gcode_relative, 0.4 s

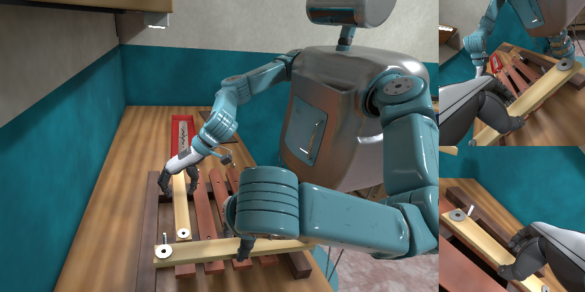R 567 122 82, 0 0 -100, 100 -3 0, 43, tips 15 18 125, 21 76 125, 4 76 126. L 483 371 150, 0 0 -100, 4 100 0, 30, tips 16 -23 124, 22 -68 126, 5 -69 126. Base. Camera 614 654 520, -24 -85 -47, -97 23 8

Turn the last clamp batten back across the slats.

T1 G91 G1 X-0.3 Y-0.1 Z-12.0 A0.0 B0.0 C0.0 S41.1
T1 M100 (thumb) 0.1 -1.7 -0.1
T1 M100 (index) 0.0 0.8 0.0
T1 M100 (middle) 0.0 -0.8 0.4
T2 G91 G1 X0.0 Y0.0 Z0.0 A0.0 B0.0 C0.0 S15.5
